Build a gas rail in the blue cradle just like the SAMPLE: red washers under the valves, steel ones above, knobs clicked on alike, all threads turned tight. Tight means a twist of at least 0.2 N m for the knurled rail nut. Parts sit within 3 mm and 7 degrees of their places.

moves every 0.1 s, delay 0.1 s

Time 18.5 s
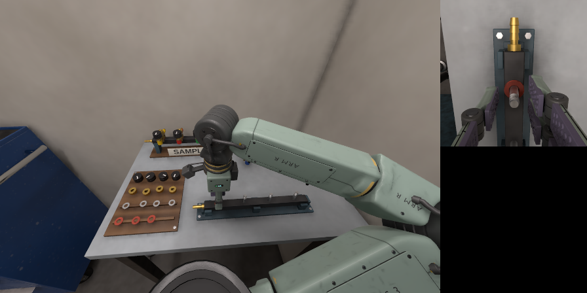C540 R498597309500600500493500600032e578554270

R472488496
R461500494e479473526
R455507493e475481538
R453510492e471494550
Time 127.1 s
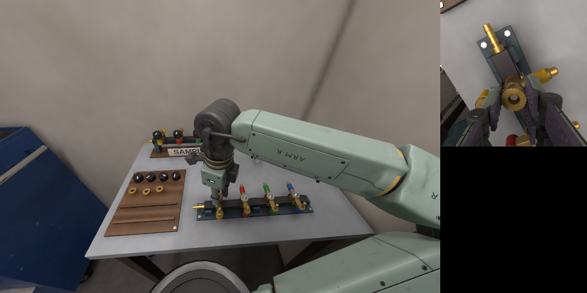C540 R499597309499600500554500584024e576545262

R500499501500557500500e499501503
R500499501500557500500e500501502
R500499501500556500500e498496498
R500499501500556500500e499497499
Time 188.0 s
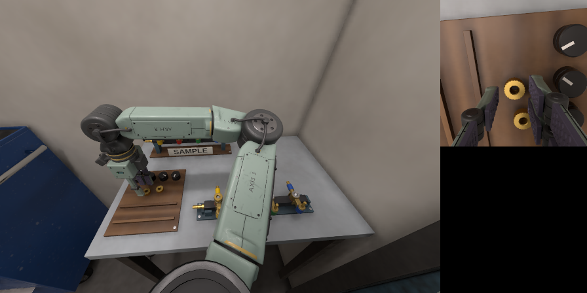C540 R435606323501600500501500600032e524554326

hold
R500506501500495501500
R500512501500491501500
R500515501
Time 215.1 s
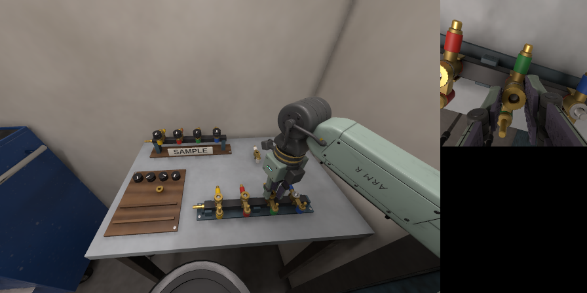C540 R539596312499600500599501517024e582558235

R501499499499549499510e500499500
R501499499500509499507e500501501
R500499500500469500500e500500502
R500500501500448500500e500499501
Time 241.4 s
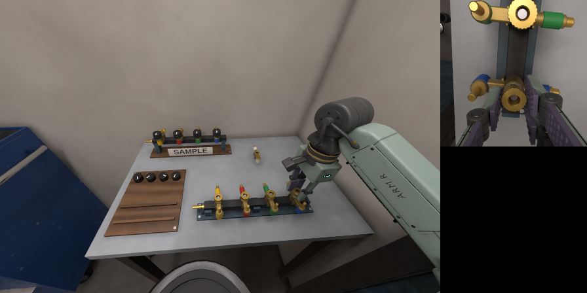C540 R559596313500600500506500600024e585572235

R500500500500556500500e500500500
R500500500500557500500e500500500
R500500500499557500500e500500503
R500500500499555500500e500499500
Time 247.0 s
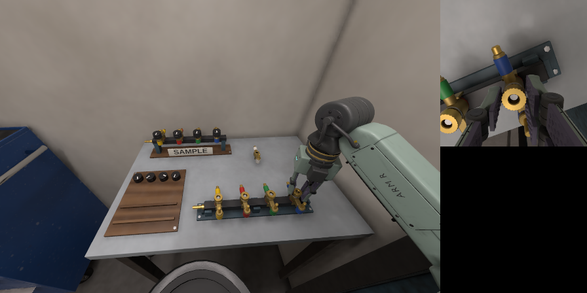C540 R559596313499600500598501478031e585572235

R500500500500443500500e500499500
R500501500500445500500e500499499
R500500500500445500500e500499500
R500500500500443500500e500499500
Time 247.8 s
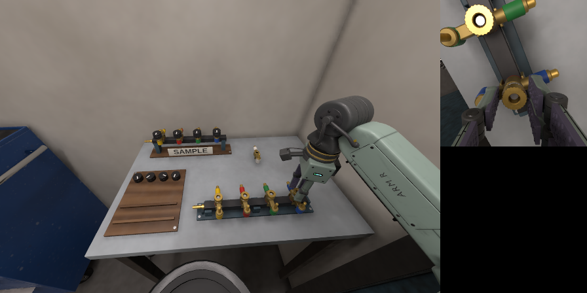C540 R559596313500600499522501598031e584572235

R500500500501443500500e500501498
R500500500501443500500e500502500
R500500500500444500500e500501502
R500500500500444500500e500500501
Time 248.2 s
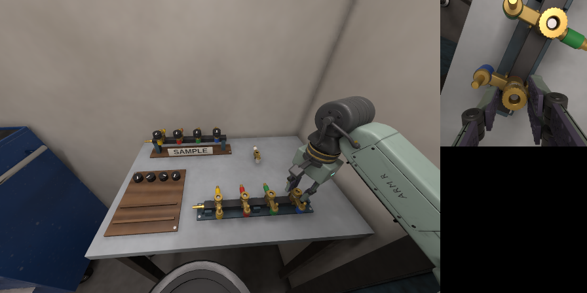C540 R559596313500600500435500576031e585572235

R500500500500443500500e500499500
R500500500500443500500e500499499
R500500500500451500489e500501501
R500500500500489500500
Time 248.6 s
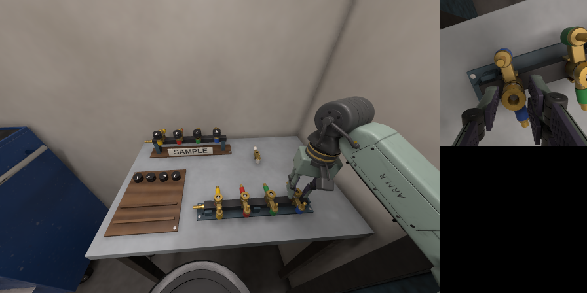C540 R559596313500600500401500513031e585572235

R500500500500532500500e500499498
R500499500500553500500e500500501
R500499500500557500500e500500501
R500499500500557500500e500500501
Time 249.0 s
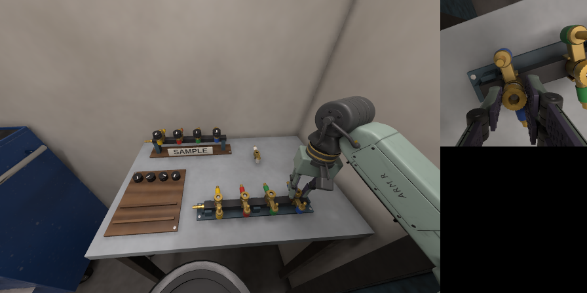C540 R559596313500600500411500545024e585572235

R500499500500557500495e500500501
R500499500500556500500e500501502
R500499500500556500500e500499499
R500499500499556500500e500498500
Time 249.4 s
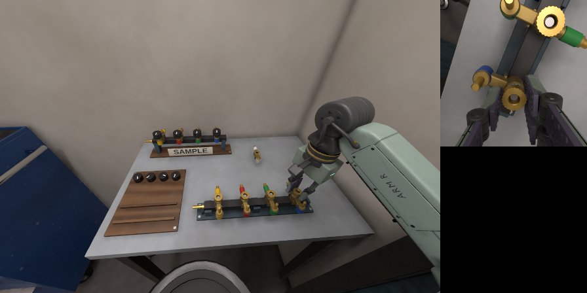C540 R559596313500600500474500596024e585573235

R500499500499557500500e500499502
R500499500499558500500e500498500
R500499500500556500500e499496499
R501499500500555499500e500499500
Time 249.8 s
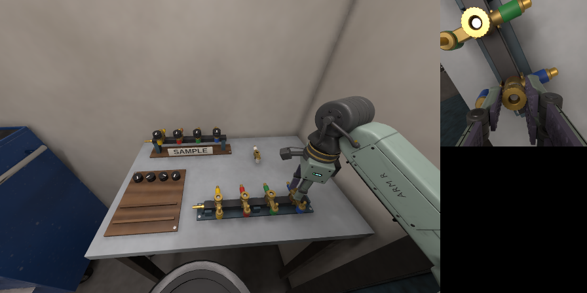C540 R559596313499600500554501584024e584572235

R501499500499557499500e501502502
R501499500499557500500e500499502
R501499499500556500500e499497499
R500499499500557500500e500501499
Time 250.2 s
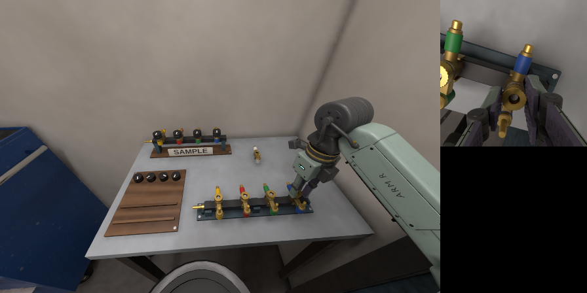C540 R559596313499600500599501517024e585572235

R500499499499553500500e501504501
R500499500499533500500
hold
hold
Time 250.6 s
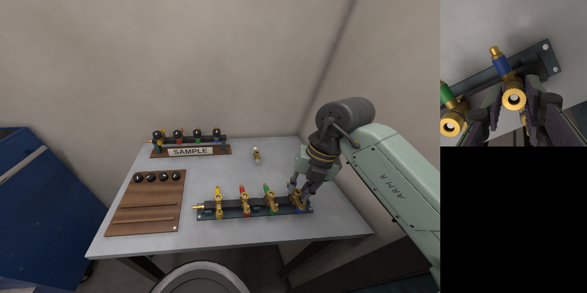C540 R559597313499600500590501457024e585573235

hold
R500499499500477500510e500499499
R500499499500454500507e500498498
R500499499500444500500e500498498
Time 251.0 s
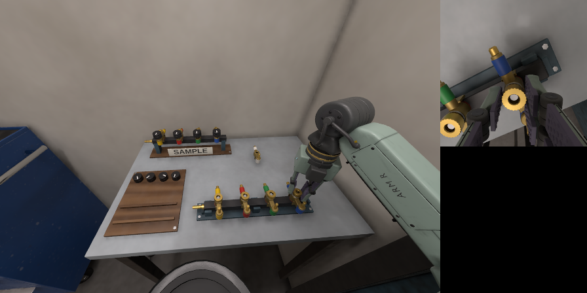C540 R559596313499600499598501479026e585572235

R500500500500444500500e500499499
R500500501500444500500e500500502
R500500501500444500500e501503501
R500500500501443500500e500501500
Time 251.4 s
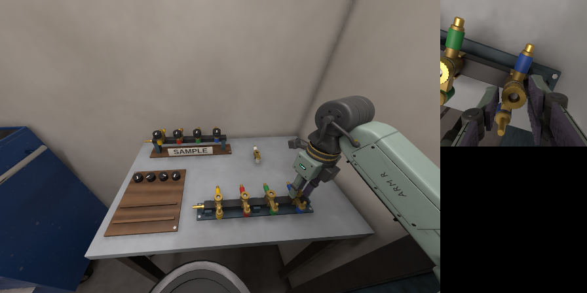C540 R559596313500600499582501558031e585572235

R500500500501444500500e500500497
R500500500500444500500e500499499
R500500500500444500500e500501501
R500500500500443500500e500500500
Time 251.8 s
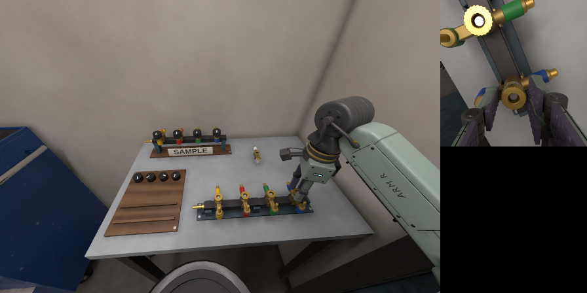C540 R559596313500600500513500599031e585572235

R500500500500443500500e500499499
R500500500500445500500e500499498
R500500500500444500500e500501500
R500500500500444500500e500501501
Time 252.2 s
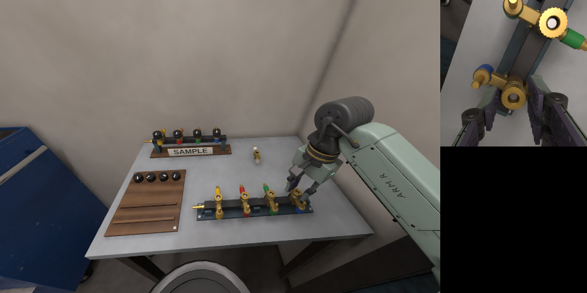C540 R559596313500600500435500576031e585572235

R500500500500444500500e500499499
R500500500500444500500e500500501
R500500500500451500489e500501502
R500500500500489500500e500501501
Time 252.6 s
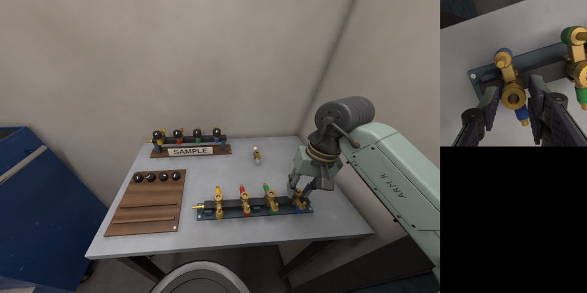C540 R559596313500600500400500503031e585573235

R500500500500532500500e500500500
R500499500500553500500e500499500
R500499500500556500500e500500501
R500499500500556500495e500499500
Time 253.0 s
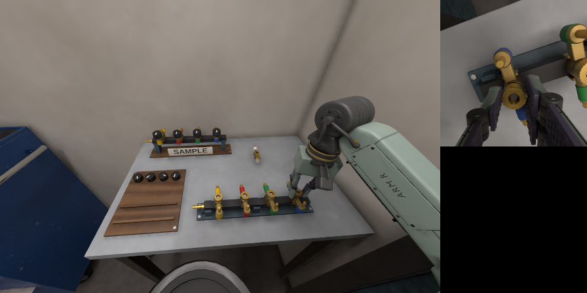C540 R559596313500600500411500545024e585573235

R500499500500557500500e500499500
R500499500500556500500e499495499
R500499500500557500500e499496500
R500499500500557500500e500500501
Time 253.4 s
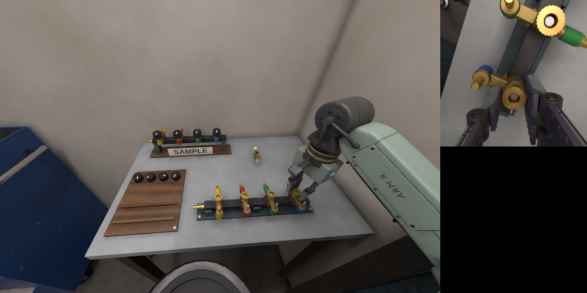C540 R559596313500600500464500593024e584572235

R500499500499557500500e501502502
R500499500499557500500e500499503
R500499500500557500500e500500500
R500499500500557500500e500500499
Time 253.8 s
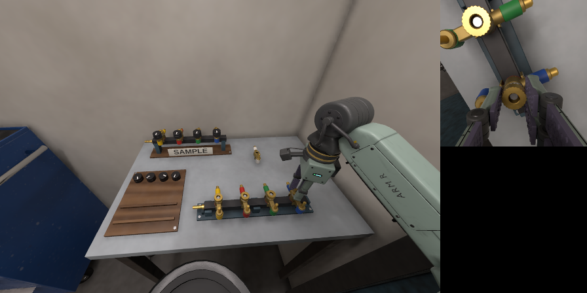C540 R559596313500600499555501584024e585572235

R500499500500555500500e500501501
R500499500499556500500e500498500
R500499500499557500500e500498499
R500499500500557500500e500500500
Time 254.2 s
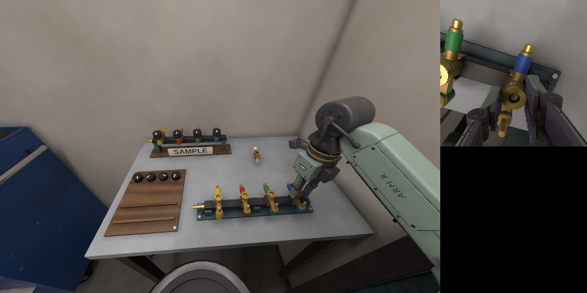C540 R559596313499600499599501516024e585572235

R500499500500548500510e500501501
R500499500500510500507e500500501
R500499500500469500500e500499500
R500500500500448500500e500498499
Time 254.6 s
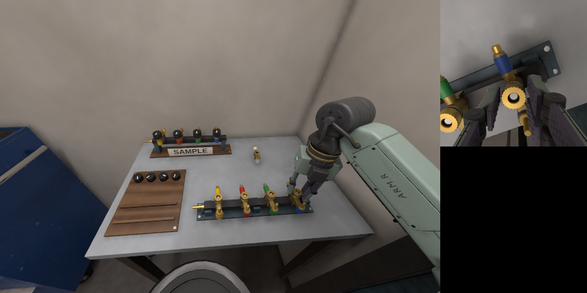C540 R559596313499600500596501472031e585573235

R500500500500443500500e500498499
R500500500500444500500e500500501
R500500500500444500500e500500501
R500500500500443500500e500500501
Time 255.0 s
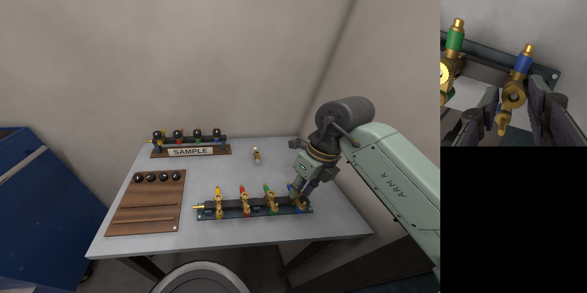C540 R559596313499600499582501557031e585572235

R500500500500443500500e500499500
R500500500500444500500e500501501
R500500500501443500500e500502500
R500500500501444501500e500502500
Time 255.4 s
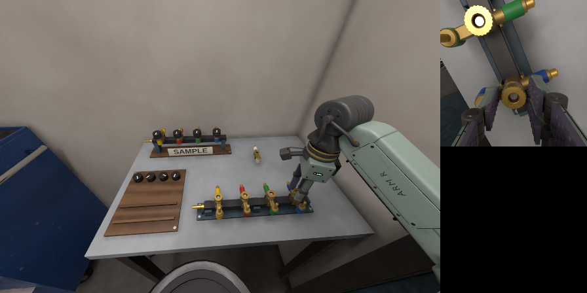C540 R559596313500600499512501599031e585572235

R500500500500445500500e500499499
R500500500500445500500e500499499
R500500500500443500500e500500500
R500500500500443500500e500500500
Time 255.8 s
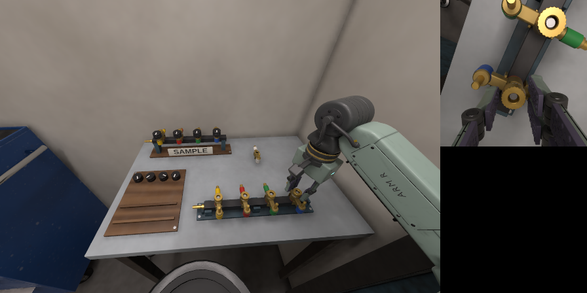C540 R559596313500600500435500576031e585572235

R500500500500444500500e500499499
R500500500500443500500e500500501
R500500500500447500500e501504501
R500500500500466500500
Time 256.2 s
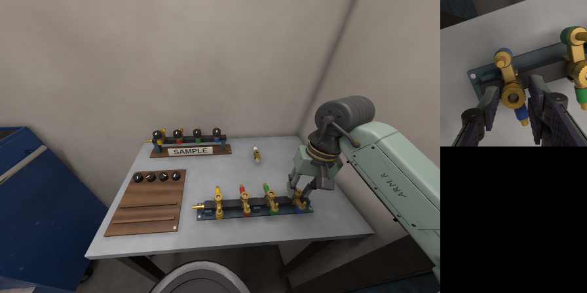C540 R559596313500600500400500503031e585573235

hold
hold
hold
hold
hold
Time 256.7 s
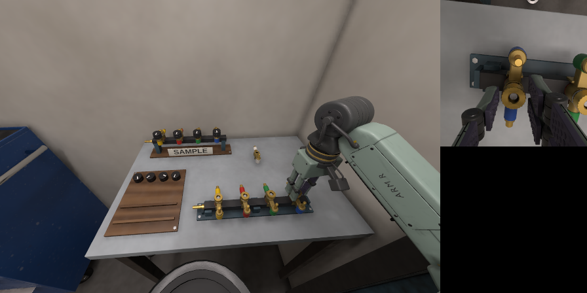C540 R559596313500600500401500484031e585574236

R500501500
hold
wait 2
R500500500500523500489e500499498
R500500500500546500500e499495498
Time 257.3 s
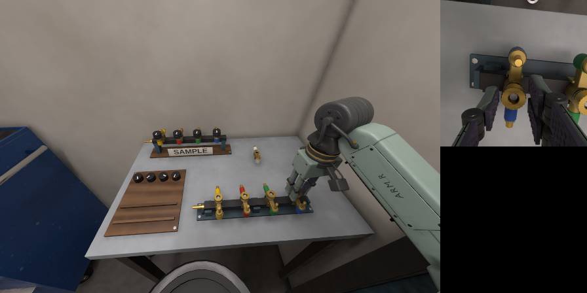C540 R559596313500600500401500487031e585574235

R500500500500555500500e499496499
R500500500500556500500e500500499
R500500500500557500500e500500500
R500500500500556500500e500500500
